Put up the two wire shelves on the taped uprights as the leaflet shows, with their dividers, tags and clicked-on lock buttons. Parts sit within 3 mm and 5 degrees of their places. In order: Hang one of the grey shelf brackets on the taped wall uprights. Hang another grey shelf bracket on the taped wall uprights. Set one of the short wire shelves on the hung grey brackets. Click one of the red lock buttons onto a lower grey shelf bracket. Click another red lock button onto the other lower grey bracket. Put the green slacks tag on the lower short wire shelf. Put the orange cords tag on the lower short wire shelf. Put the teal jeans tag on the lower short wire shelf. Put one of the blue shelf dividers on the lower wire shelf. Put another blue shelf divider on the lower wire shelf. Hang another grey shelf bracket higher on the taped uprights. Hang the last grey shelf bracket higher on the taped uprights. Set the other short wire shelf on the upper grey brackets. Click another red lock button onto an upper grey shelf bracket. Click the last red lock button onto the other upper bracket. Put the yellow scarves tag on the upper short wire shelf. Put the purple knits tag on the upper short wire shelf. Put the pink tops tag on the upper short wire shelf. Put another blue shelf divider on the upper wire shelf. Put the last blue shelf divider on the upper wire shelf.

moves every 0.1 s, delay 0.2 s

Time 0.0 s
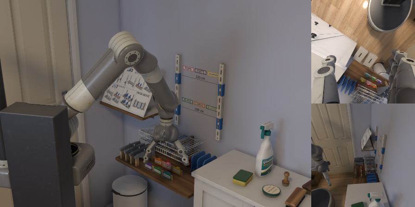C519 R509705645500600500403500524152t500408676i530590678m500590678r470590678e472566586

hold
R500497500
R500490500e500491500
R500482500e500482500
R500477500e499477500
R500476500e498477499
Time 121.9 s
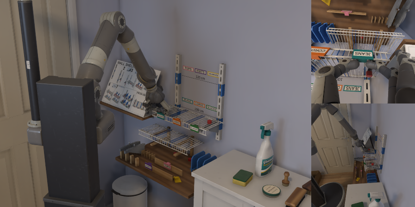C519 R507700780532590530429501571016t500478658i530598675m500517661r470598675e448560710

R500499500t500503499m500495498
Rt500501499m500498499
Rt500499500m500501500
Rt500498500m500503500
Rt500496500m500504500
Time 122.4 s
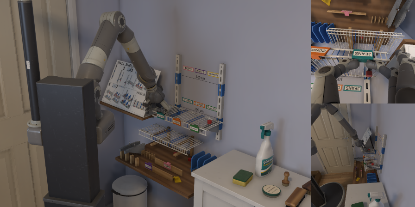C519 R507700780532590530429501571016t500478658i530598675m500517661r470598675e448560710

Rt500495500i500511494m500508500r500511494
Ri500516490m500506500r500517490
Rt500498500i500519487r500516490
R500499500i500515489r500515489
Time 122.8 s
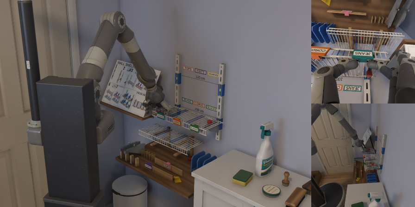C519 R507700780532590530429501571026t500474658i530604672m500523661r470603672e448560710

R500494500i500511492r500511491
R499488498i500507495r500508493
R495481494
R491478491i500501499
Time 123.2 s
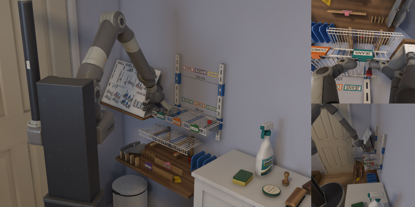C519 R507698780532590530429501571030t500472658i530623659m500525661r470620660e448559709

R491480492r500503498
R494486495i500502498r500501499
R498494498
hold
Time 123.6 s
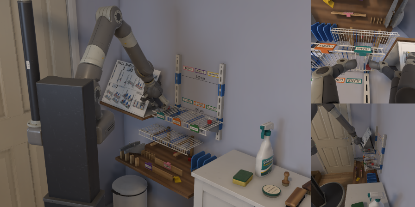C519 R504689777532590530429501571030t500472658i530623659m500525661r470626656e444552703

R500500500i500503497
Rr500503497
Ri500503497r500505496
Rt500493507i500498501m500507506r500501499
Rt500476518i500488509m500528517r500490507
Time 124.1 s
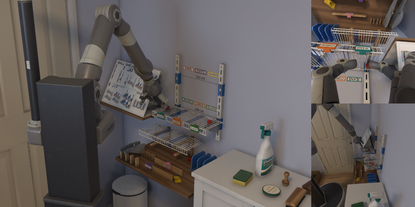C519 R504688776532590530429501571030t500472658i530622659m500525661r470619662e444552703

Rt500454520i500481513m500550518r500479513
Rt500445510i500477512m500554509r500481511
Rt500462503i500485507r500484507
Rt500476496m500518497
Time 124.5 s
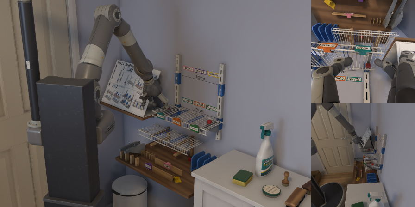C519 R504689776532590530429501571100t500440678i530603673m500564680r470602674e444552703

Rt500490497i500497501m500506499
hold
Rt500502499i500495500m500495500r500496500
R500500499501502500500t500511500i500487500m500488500r500488500
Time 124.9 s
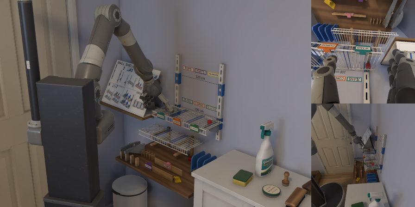C519 R504689776532590530429501571152t500409676i530591678m500591678r470590678e444552703

R499502497503505500500t500511500m500489500
R497504494506509501500t500510499i500490499m500489499r500490499
R496505491508513501500t500508499i500490499m500489499r500490499
R496505490509515501500t500507500i500489500m500489500r500489500
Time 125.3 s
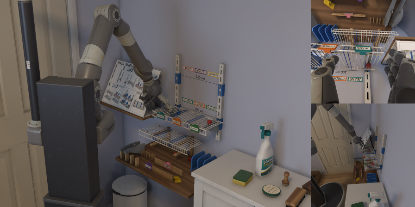C519 R504689776533589531433499575137t500419676i530578679m500578678r470578679e441552703

R496506489510515501500t500506500i500488500m500488500r500489500
R497507489510515501500t500507500i500488500m500487500r500488500
R497507488511515501500t500507500i500488500m500488500r500489500
R497508488511515502500t500508500i500488500m500488500r500488500
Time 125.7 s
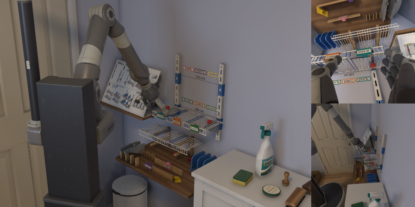C519 R502691771539585536452486586114t500427676i530565678m500564678r470565678e434552706

R497508488511515502500t500509499i500488500m500488500r500488500
R497508488511515502500t500510499i500488500m500488500r500488500
R497508487511515502500t500511500i500488500m500488500r500488500
R497507487511514503500t500511500i500488500m500488500r500488500
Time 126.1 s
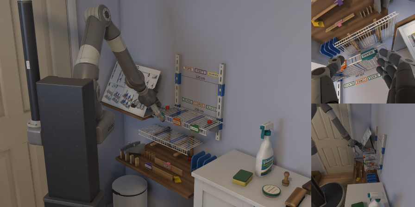C519 R500695766546579540476467591087t500437676i530548678m500547678r470549678e430554708

R497507487512513503500t500511500i500488500m500488500r500488500
R498507487513513503500t500512500i500488500m500488500r500488500
R499508487513513504500t500512500i500488500m500488500r500488500
R500510488513513504500t500512500i500488500m500488500r500488500
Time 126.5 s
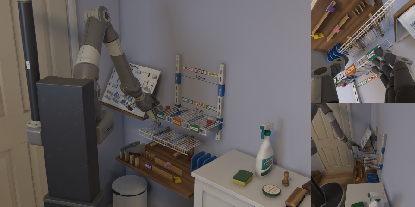C519 R499698760551574543495452588063t500448676i530536678m500534678r470536678e432556710

R501511488513513504500t500512500i500488500m500489500r500487500
R502513489513512504500t500512500i500495500m500495500r500494500
R503514490513512505500t500512500i500495500m500496500r500495500
R505516490513512505500t500512500
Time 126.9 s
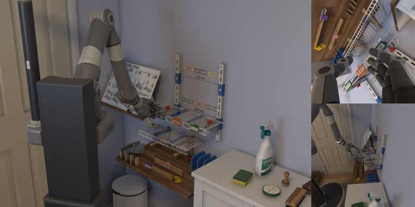C519 R500703755557567548516434573034t500463676i530521678m500520678r470521678e438560713

R506516490513512505500t500512500
R507516491514511505500t500502499i500498499m500498499r500498499
R508516492514511505500t500504498i500497499m500497499r500496499
R509517493514511506500t500501500i500499500m500499500r500499500
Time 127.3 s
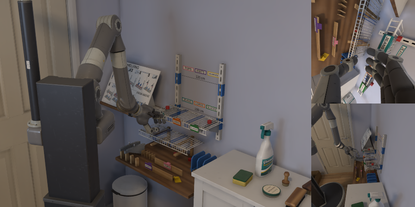C519 R502709751560563549532424557020t500475676i530518678m500518678r470519678e447569718

R510517494515511506500t500506499i500498500m500499500r500498500
R510517494515510505500t500509498i500497499m500497499r500497499
R510517493514510505500t500511496i500495498m500495498r500495498
R510517493515510506500t500498501i500502500m500501500r500502500
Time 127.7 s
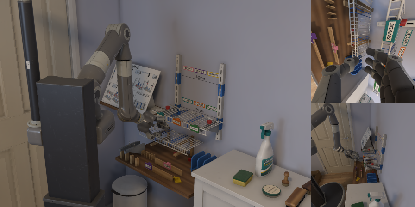C519 R506716748564556552546417532015t500478675i530516678m500517678r470516678e457580721

R511517493515510506500t500497502i500504501m500504501r500504501
R511517494515509506500t500496503m500504502
R511517493515509506500
R511517493515509505500
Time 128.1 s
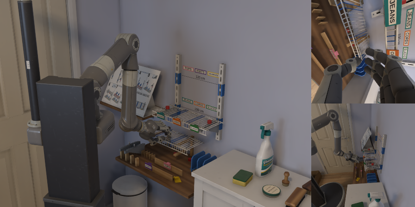C519 R511723745568550554556417505013t500481675i530517677m500517677r470517678e468593721

R512517493516509505500
R512517493516509506500
R512517492516508506500
R512517492516508506500
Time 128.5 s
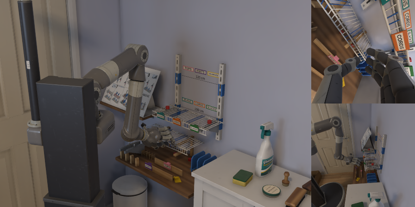C519 R517732742573542555562426474015t500480676i530518678m500518678r470517678e478606719

R512517492515508506500
R512517492515508506500
R512518492516507506500
R513518492516507506500
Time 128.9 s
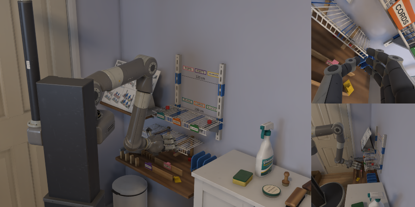C519 R521738739576536555563438453015t500480676i530518678m500518678r470518678e488618713

R513518492516507507500
R512517492516508507500
R513517492516508506500
R513518493516507506500
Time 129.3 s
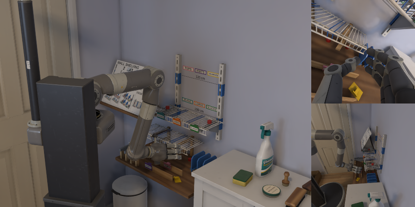C519 R527746735579530554561459433015t500480676i530518678m500518678r470518678e496631704

R513518492516506507500
R513518494515506506500
R514518496514506506500
R515518502512505505500
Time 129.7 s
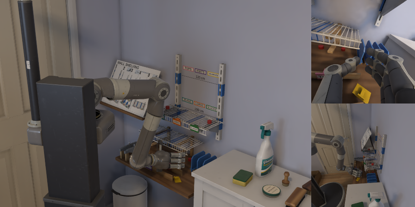C519 R533753732582524551556483419015t500480676i530518678m500518678r470518678e501643695

R515516508509504504500
R513511511
R511506511
R506503507
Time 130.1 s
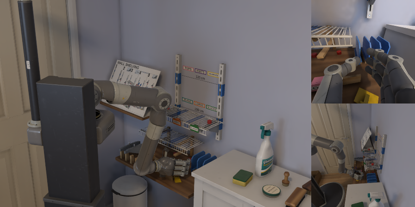C519 R540761733585521549550500413015t500480676i530518678m500518678r470518678e501650692

R502501502
R500500500500500500500
hold
R501500501
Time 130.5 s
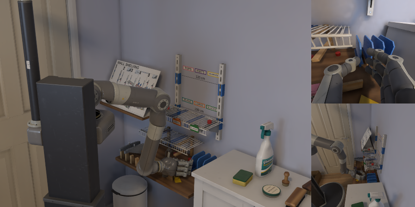C519 R542762736585521549550500414015t500480676i530518678m500518678r470518678e500651693

R504499505
R508499509
R511499511
R511499511
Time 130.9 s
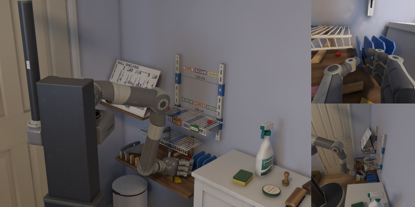C519 R544762738585521549550500413015t500480676i530518678m500518678r470518678e500650694

R510499511
R509500509500500500500
R505500505
R501500501
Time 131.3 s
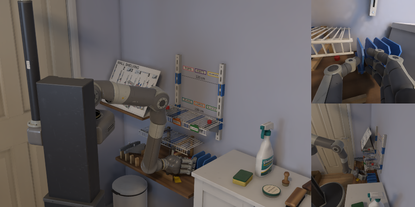C519 R549762742585520549550500413015t500480676i530518678m500518678r470518678e499650696

hold
hold
Rt500504500i500497500m500495500r500496500
Rt500505500i500496500
Rt500505500i500496500m500494500r500495500
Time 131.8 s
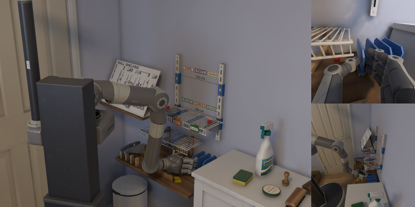C519 R549762743585521549550500413013t500481676i530517678m500517678r470517678e499650696

Rt500505500i500496500m500494500r500495500
Rt500505500i500496500m500494500r500495500
Rt500500499i500496501m500499500r500501500
Rt500500499i500496500
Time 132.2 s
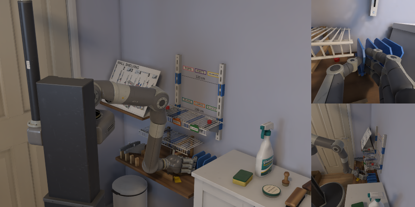C519 R549762743585521549550500413003t500485677i530512678m500511679r470512679e499650696

Rt500502499i500498500m500497499r500499500
Rt500513496i500496498m500492497r500492498
Rt500523490i500491495m500487494r500487495
R499500500t500529484i500486493m500483492r500484493
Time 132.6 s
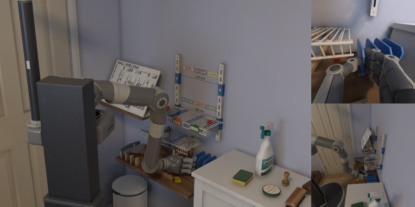C519 R549762743585521549550500413002t500485676i530510678m500510679r470512678e499650696

R495498495t500528485
R490495490
R486490485t500527486
R484485483
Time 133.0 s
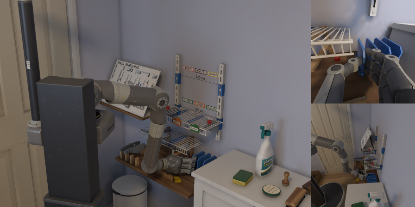C519 R546761741585521549550500414000t500487676i530510678m500510678r470511678e499649695

R484478483499500502500e509477496
R486472483496499504500
R484467483491499507500
R481464482488500510500
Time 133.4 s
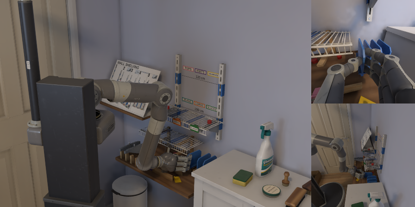C519 R539752733583525549551499414000t500487676i530510678m500510678r470511678e503638693

R478460481486502510500
R476458481485504509500
R474456487488505507500
R471454493491506504500
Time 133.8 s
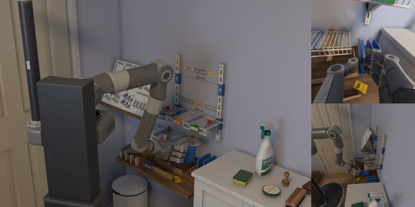C519 R530735725579547540550490414000t500487676i530510678m500510678r470511678e502608695

R469454498493507501500
R468455502495507499500
R468455506497506496500
R470455508500506494500
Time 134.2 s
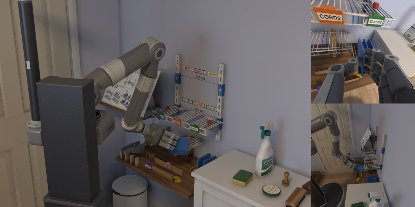C519 R517716723580553528543482411000t500487676i530510678m500510678r470511678e491585698

R473455513502506492500
R477454517504505490500e462476515
R481454521506502489500e465479511
R485456522508500489500e468482508
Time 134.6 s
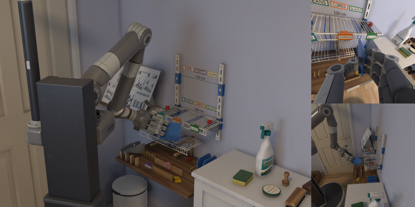C519 R504693729588542523533480408000t500487676i530510678m500510678r470511678e475571704

R492462525509498490500e475487505
R499471529510495492500e486493503
R510484536510491494500e501502502
R520495543510489496500e513510501
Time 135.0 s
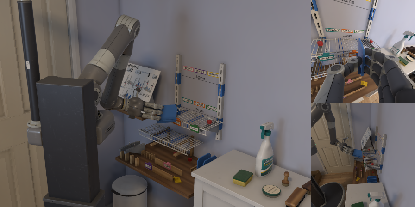C519 R501679739591528530535487407000t500487676i530510678m500510678r470511678e465565706

R526502546509488498500e520513498
R526506545507489500500e521514497
R525508538504491501500
R523508531502494501500
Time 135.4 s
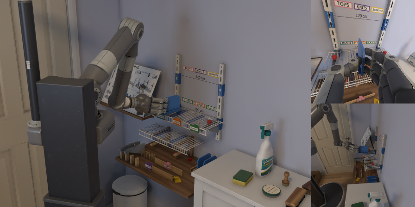C519 R511679758586520547549497413000t500487676i530510678m500510678r470511678e472570705

R518507522
R514505515500498500500
R508503507
hold
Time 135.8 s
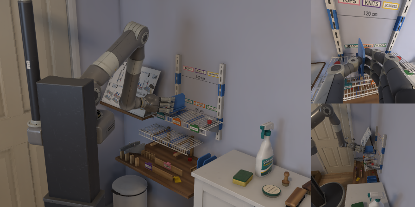C519 R520682769583520552554499416000t500487676i530510678m500510678r470511678e476574705

hold
hold
R502504503
R504508506500499500500
R504510505
